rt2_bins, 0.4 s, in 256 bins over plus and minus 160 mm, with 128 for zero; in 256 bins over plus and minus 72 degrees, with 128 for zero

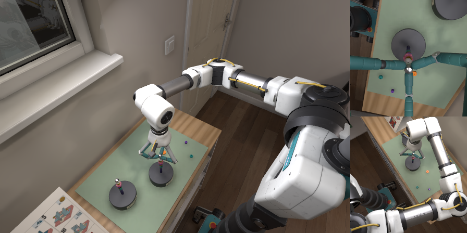R 415 47 1032, 0 0 -100, 98 -17 0, 10, tips 0 -11 167, 10 6 167, -10 6 167. Camera 155 367 1763, 35 -56 -75, -82 -57 4

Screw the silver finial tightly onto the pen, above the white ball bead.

0 128 128 121 128 128 128 255 128 128 128 128 128 128 128 128 128
